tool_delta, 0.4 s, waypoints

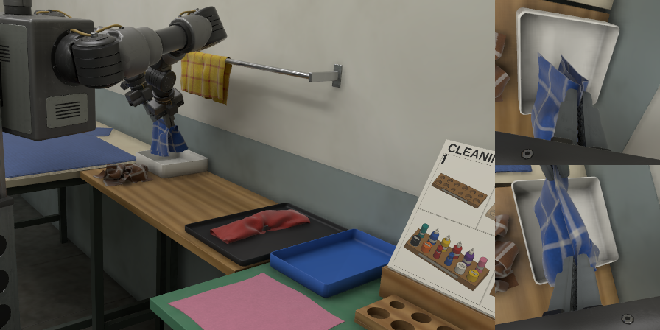R -242 413 1922, 8 82 56, 73 -43 52, 3. L -307 411 2011, 41 90 17, 73 -44 52, 4. Base. Camera 598, 1 27 96, 100 -5 0

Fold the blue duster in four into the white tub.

R504523520497502494502 L514518513495502496498 B500500500
